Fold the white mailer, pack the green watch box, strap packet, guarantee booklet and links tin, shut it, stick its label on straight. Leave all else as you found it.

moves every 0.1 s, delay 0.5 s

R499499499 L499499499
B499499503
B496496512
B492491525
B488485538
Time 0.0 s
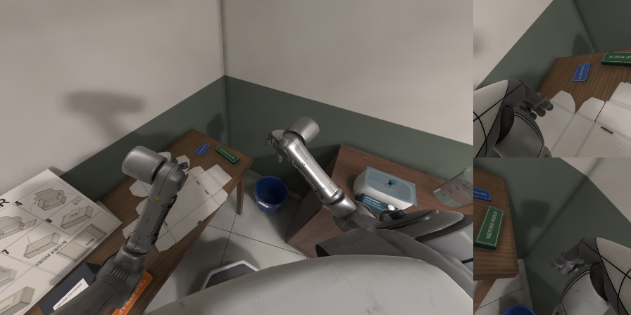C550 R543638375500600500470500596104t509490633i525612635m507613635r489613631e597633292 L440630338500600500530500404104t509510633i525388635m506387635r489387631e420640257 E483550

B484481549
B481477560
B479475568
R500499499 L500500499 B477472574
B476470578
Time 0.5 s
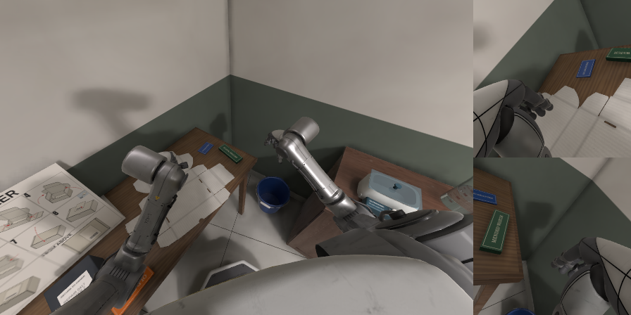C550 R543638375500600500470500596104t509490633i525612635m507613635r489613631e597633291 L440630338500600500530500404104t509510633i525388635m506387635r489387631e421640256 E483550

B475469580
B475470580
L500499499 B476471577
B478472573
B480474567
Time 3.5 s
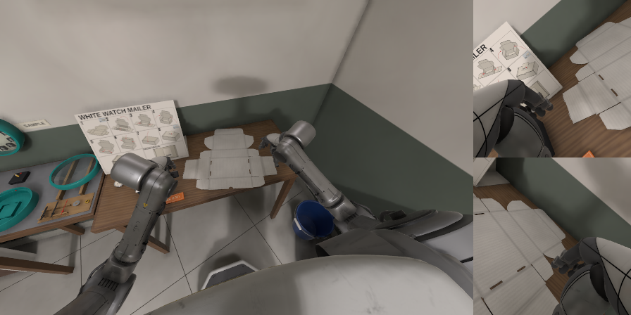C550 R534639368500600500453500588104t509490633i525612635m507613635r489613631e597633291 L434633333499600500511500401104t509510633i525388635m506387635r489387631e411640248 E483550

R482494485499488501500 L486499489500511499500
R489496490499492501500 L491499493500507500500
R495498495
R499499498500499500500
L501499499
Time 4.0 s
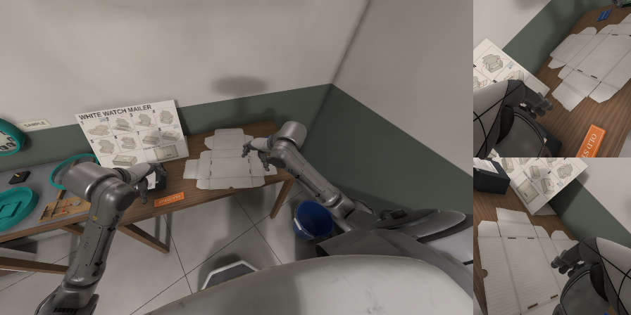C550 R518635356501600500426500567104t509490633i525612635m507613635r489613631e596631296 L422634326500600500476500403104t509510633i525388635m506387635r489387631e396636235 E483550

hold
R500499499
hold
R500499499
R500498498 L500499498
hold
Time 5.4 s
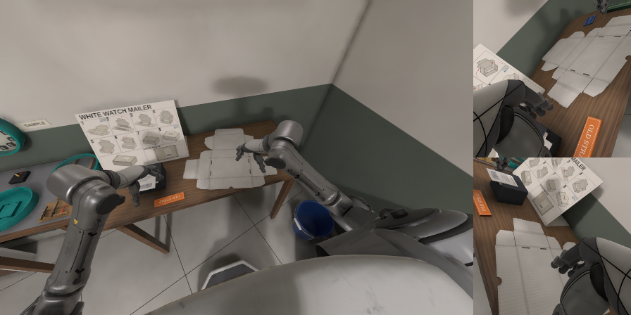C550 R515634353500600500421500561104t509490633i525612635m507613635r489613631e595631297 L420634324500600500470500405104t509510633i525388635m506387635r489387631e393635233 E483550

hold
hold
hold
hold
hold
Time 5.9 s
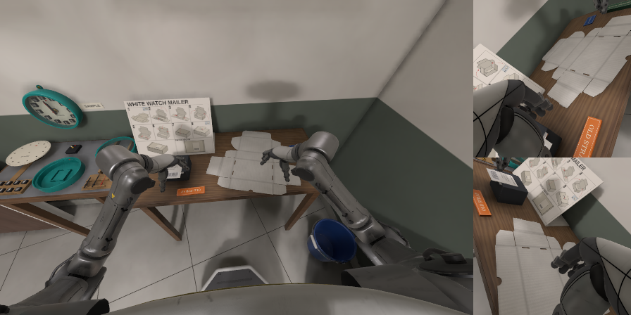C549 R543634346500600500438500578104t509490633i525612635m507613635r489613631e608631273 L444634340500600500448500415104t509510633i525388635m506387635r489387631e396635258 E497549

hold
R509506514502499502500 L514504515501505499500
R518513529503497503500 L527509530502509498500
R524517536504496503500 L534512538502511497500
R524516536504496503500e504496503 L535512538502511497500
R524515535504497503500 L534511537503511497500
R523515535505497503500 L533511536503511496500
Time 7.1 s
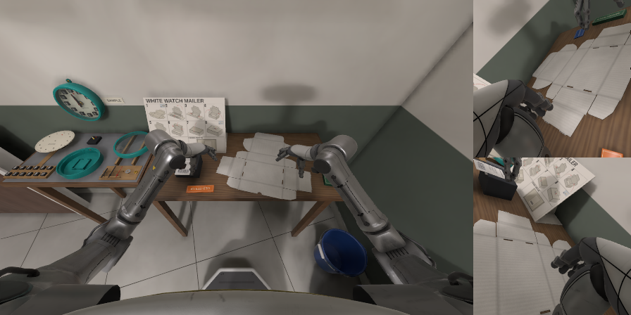C549 R560642361495600505438493578104t509490633i525612635m507613635r489613631e613628267 L466640361504600502429505430104t509510633i525388635m506387635r489387631e406633279 E500549

R518512527504497503500 L533511537503511496500
R513508519 L533511537503511496500
R508504512502499501500 L532511537504511497500
L529509533503510497500
R500499500 L525508528503508497500
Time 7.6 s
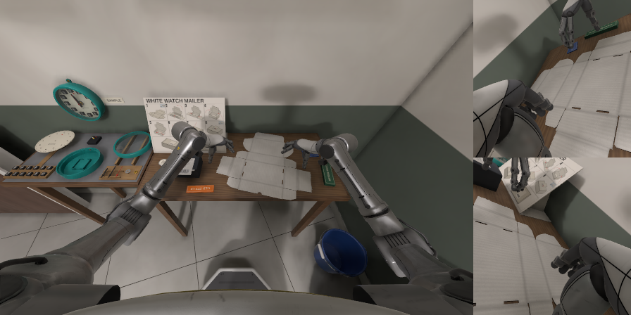C549 R572650380489599511434484573104t509490633i525612635m507613635r489613631e614624274 L484646381511599505417512446104t509510633i525388635m506387635r489387631e417627295 E500549

L518505520503506498500
L511503512502504499500
L504500505
hold
hold
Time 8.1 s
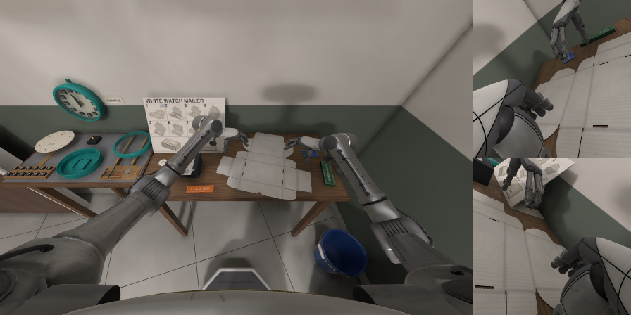C549 R578655389485598514432479570104t509490633i525612635m507613635r489613631e614622279 L501652400517598505409518464104t509510633i525388635m506387635r489387631e432615311 E500549

hold
hold
hold
hold
L498499498
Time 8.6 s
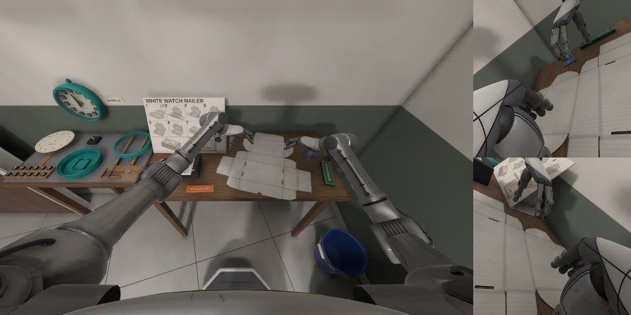C549 R578654389485598515432479570104t509490633i525612635m507613635r489613631e613622279 L507654407519598506407520470104t509510633i525388635m506387635r489387631e440608318 E500549

hold
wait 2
R499510499 L499510498
R499521499 L499520498
R499525499 L499524498
R499520499 L499520499
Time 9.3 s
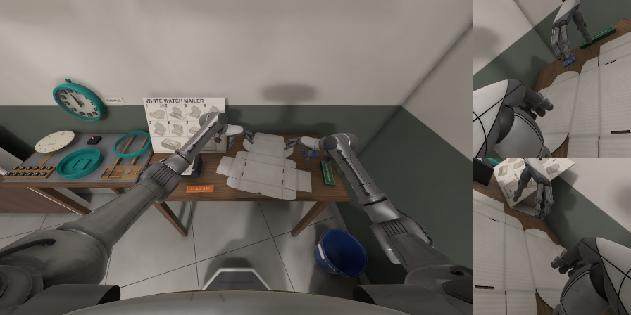C549 R578654389485598515432479570104t509490633i525612635m507613635r489613631e613622279 L506654407519598506407520470104t509510633i525388635m506387635r489387631e440608317 E500549

R499514498 L499515497
R499509497 L499509495
R499505496501499499500 L498505492500499500500
R499504494500498500500 L498503489500498500500
R499504491500498500500 L498503486500497499500
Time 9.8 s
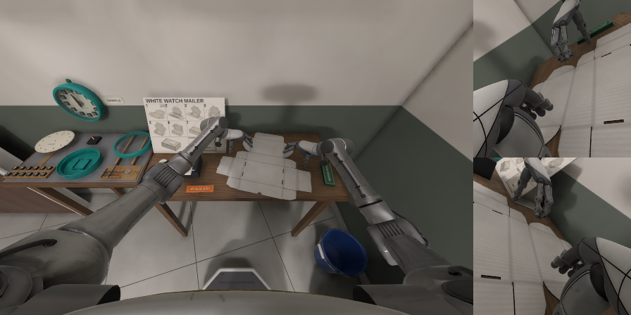C549 R578663389485598514432479570104t509490633i525612635m507613635r489613631e612623279 L506662407519598506407520470104t509510633i525388635m506387635r489387631e442609317 E500549

R499504490500498501500 L498502483500496499500
R499504488500497501500 L498502480500496499500e484518484
R499504488500497501500t500498499 L498502479500496499500e480515486
R499504488501497501500t500497499 L498502479500496498500e483514486
R499504488501497502500 L498502479499496498500
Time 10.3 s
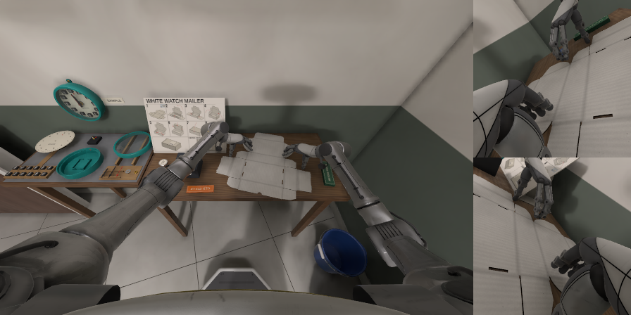C549 R578666388486598514430480569104t509491633i525612635m507613635r489613631e612624278 L506666404519598507407520468104t509511633i525388635m506387635r489387631e441613314 E500549

R499504487500497502500 L498502479499497498500t500499500
R499504487500497502500t500496499 L499502479500497499500
R500504488500497502500 L499502480500496499500
R500504488500497502500e500504493 L498503479500496498500
R499503487500497502500 L498502479500496498500
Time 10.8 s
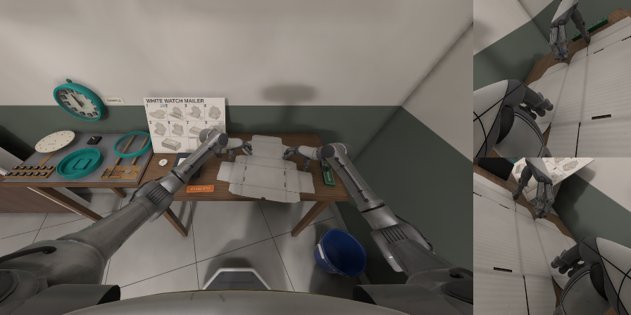C549 R578666384486598514426480565104t509491633i525612635m507613635r489613631e614624276 L506666395518598509409520463104t509511633i525388635m506387635r489387631e433620307 E500549

R499503487500497502500 L498503479500496499500
R499503488501497502500 L498503480499496499500
R499503488501497502500 L498503479499496498500t500499500
R499503488500497501500 L498503479500496498500
R500503488500497501500 L498503479500496499500
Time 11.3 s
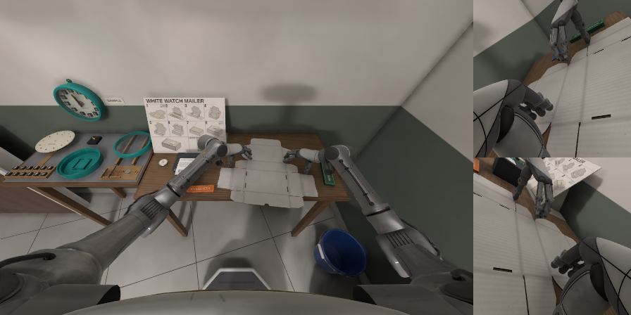C549 R577666378485598512422480560104t509489633i525612635m507613635r489613631e616624272 L505665385518598510412520457104t509510633i525388635m506387635r489387631e428629297 E500549

R500503489500497502500t500499500 L498503481500496499500
R500503490500498502500 L499503484500497498500
R499503492500499502500t500500499 L499503488500498498500
R499503494500499502500t500500499 L499503491
Rt500501500 Lt500499500
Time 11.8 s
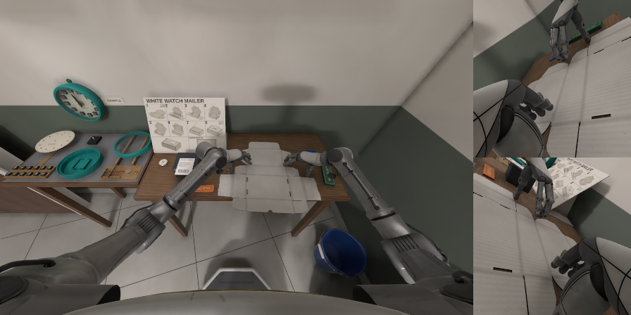C549 R577666373484598512419480555104t509489633i525612635m507613635r489613631e617624270 L504665376517598510414520452104t509509633i525388635m506387635r489387631e427634290 E500549

Lt500497500
hold
Rt500502500
Rt500503501
hold
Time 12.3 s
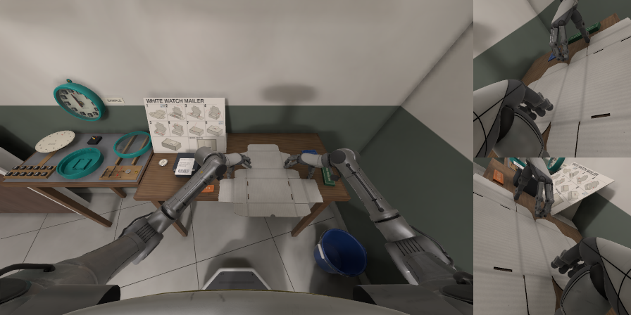C549 R578666371484598511417480551104t509489632i525612635m507613635r489613631e619624268 L504665370517598511416520450104t509509633i525388635m506387635r489387631e426637283 E500549

Rt501505501 Lt500498501
Rt501505501
hold
Lt500498500
R501499500500500502500 L502499494500498499500
R506489503500497501500 L505491485499496500500
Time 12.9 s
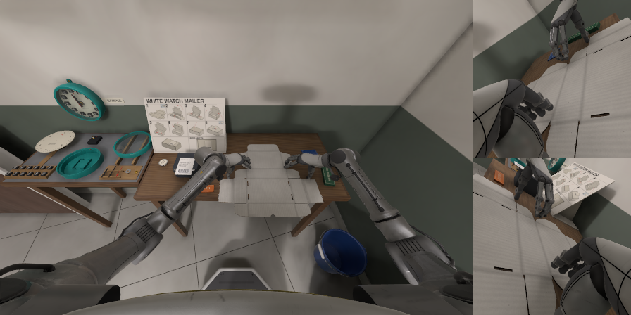C549 R578666371484598511416480551104t509489632i525612635m507613635r489613631e619623268 L504666370516598510416519449104t509508633i525388635m506387635r489387631e426637283 E500549

R515482507500494499500 L509484475498495501500
R525482509499490497500t500499500 L512485466498495503500t500503500e500505489
R531490510499487495500t499497500 L515492459497494504500t499504500e500506487
R536497512498484494500 L516498454496493505500e499505487
R538501513498483493500t500498500 L517500452496493505500e504506486
R540501513498483493500 L517501452496494505500e502504490
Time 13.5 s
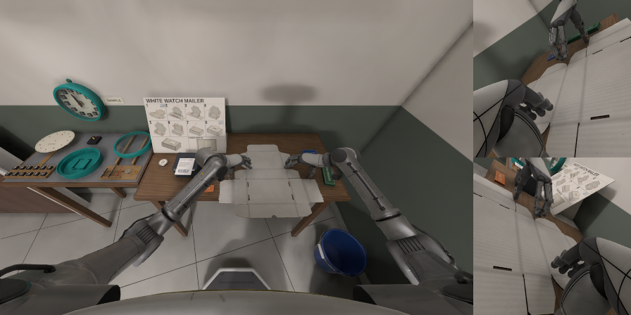C549 R579664371483598510416481550104t509493633i525612635m507613635r489613631e620622269 L505664368516598510417519447102t509506633i525388635m506387635r489387631e426638281 E500549

R538501511498484493500 L517501454496494504500e502503494
R534500510498485494500 L514501458496494504500e501500499
R527500508498488494500 L511501466496495504500e504501500
R517500506499492495500 L507501477e503500502
R509499503500496497500 L504501486498499501500e501499503
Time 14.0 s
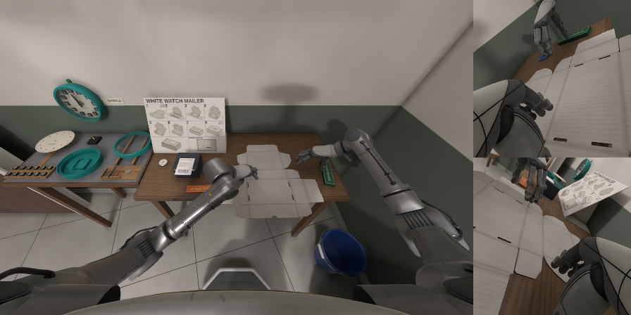C549 R596661377490599504405489528104t509490633i525612635m507613635r489613631e623610284 L512661347507600506423510437104t509510633i525388635m506387635r489387631e427642273 E500549

R503499500 L501499494
hold
hold
hold
hold
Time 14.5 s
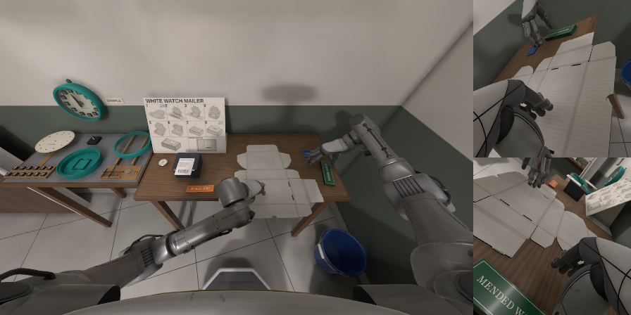C549 R612662382499600500400499504104t509490633i525612635m507613635r489613631e618597302 L519662327500600501429501430104t509510633i525388635m506387635r489387631e428643271 E500549

L499500499
R498498498
L499500499
hold
hold
Lt500498501i500498499
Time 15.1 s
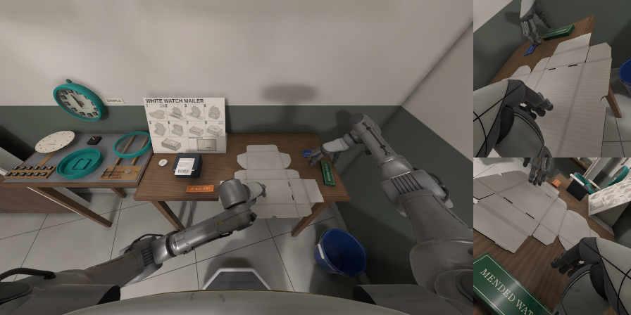C549 R613662382499600500400499504104t509490633i525612635m507613635r489613631e618597302 L519662326500600500429500430104t509510633i525388635m506387635r489387631e428643271 E500549

Lt504474505i501489496m500492499r500497499
Lt510435501i502473486m499480496r498487496
Lt517405481i503467479m499463488r496478491
Lt517413467i503472478m498458478r494468482
Li502483484m499470481r494471479
Lm499485488
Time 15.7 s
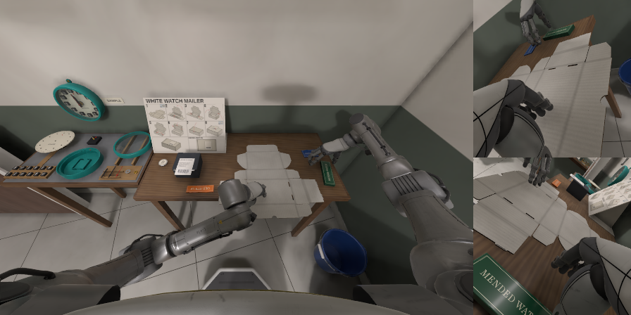C549 R613662382499600500400499504104t509490633i525612635m507613635r489613631e618597302 L519662326500600500429500430104t509509633i525387635m506387635r489387631e428643271 E500549

Lt502492492m500494494r498490491
Lt501495494i500495495r500496497
Rt500502501i500502499 Lt501496496r500498498
Rt503519504i501511496m500508499r500503499
Rt509558502i502527486m499520496r498513496 Li501497496
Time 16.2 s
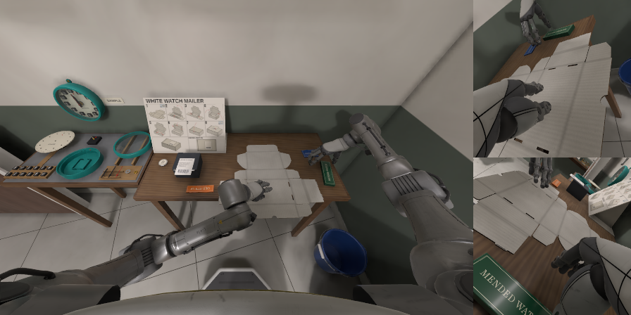C549 R613662382499600500400499504104t509490633i525612635m507613635r489613631e618597302 L519662326500600500429500430041t529401607i528351611m505337613r481348609e428643271 E500549

Rt516590485i503533479m499537488r496523491 Li501496495
Rt518593466i503529478m498542478r494532482 Li501497496
Rt513562467m499530481r494529479
Rm499515488 Li500498497
Rm500506494r498510491 Li500498498
